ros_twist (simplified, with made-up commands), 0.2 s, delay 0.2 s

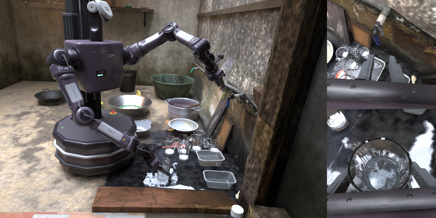R 469 163 83, 30 64 -71, 90 -43 0, 110. L 593 488 574, 19 61 -76, 95 -31 0, 29. Camera 1195 -700 895, -62 70 -36, 74 68 6

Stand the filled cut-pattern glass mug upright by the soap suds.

right_twist: {linear: {x: -0.009, y: -0.025, z: 0.076}, angular: {x: 0.00, y: 0.00, z: 0.00}}
right_gripper: {position: 0.110}
left_twist: {linear: {x: 0.000, y: 0.000, z: 0.000}, angular: {x: 0.00, y: 0.00, z: 0.00}}
left_gripper: {position: 0.029}
